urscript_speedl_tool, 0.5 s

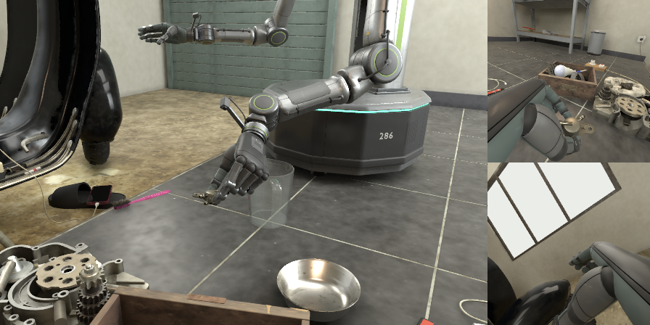R -402 55 1724, -71 26 -65, -70 -31 64, 114, tips 18 -13 147, 25 124 148, 5 125 149, -15 125 145, -33 123 122. L -60 345 743, -60 75 -28, -30 11 95, 20, tips 18 -29 148, 17 -80 149, 7 -53 75, -12 -50 67, -26 -50 61. Camera 485, 0 34 94, 100 -1 0

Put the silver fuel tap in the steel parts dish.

speedl(in_tool([0.001, 0.000, 0.000, 0.00, 0.00, 0.00]), a=5) # right
rq_move(0) # right
set_thumb([0.000, 0.000, 0.000]) # right
set_index([0.000, 0.000, 0.000]) # right
set_middle([0.000, 0.000, 0.000]) # right
set_ring([0.000, 0.000, 0.000]) # right
set_little([0.000, 0.000, 0.000]) # right
speedl(in_tool([-0.117, -0.191, -0.036, 0.10, -0.26, -0.05]), a=5) # left
rq_move(244) # left
set_thumb([0.000, 0.000, 0.000]) # left
set_index([0.000, 0.000, 0.000]) # left
set_middle([0.000, 0.000, 0.000]) # left
set_ring([0.000, 0.000, 0.000]) # left
set_little([0.000, 0.000, 0.000]) # left
